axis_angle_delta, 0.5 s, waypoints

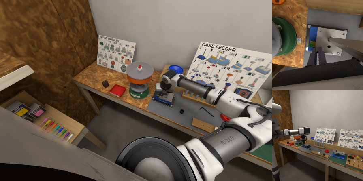R 739 23 75, 20 6 -98, 29 -96 0, 8. Base. Camera 242 28 669, 60 24 -77, 37 -93 0

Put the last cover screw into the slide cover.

position: 0.0 0.0 -0.6; gripper: 0.6
base: 0.0 0.0 0.0
